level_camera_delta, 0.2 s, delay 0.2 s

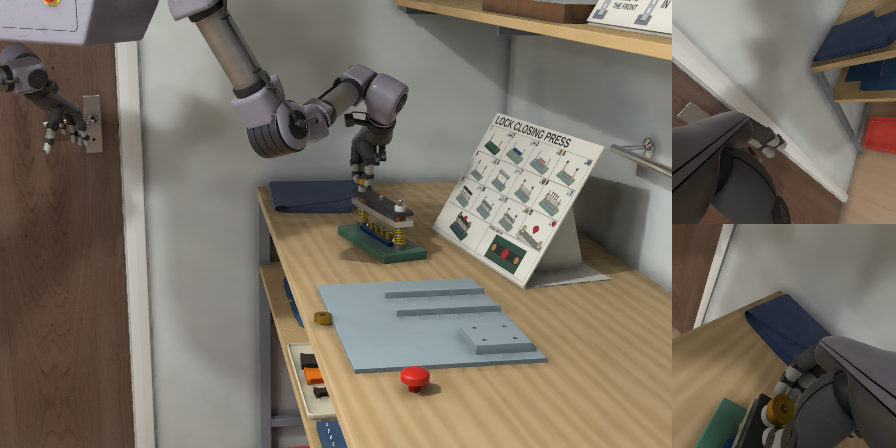R 67 461 2016, 2 100 -2, -29 2 96, 34, tips 15 22 124, 23 71 125, 5 71 125, -11 40 66, -27 38 59. L -619 415 2138, 0 100 0, -48 0 -88, 96, tips 15 12 123, 26 -105 124, 5 -106 125, -16 -106 122, -40 -102 103. Base. Camera 589, 0 27 96, 100 -1 0

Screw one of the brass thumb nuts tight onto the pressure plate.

R502498500500401503491t500504500i500495500m500495500r500500500l500500499 L500500500t500500500 B500500500
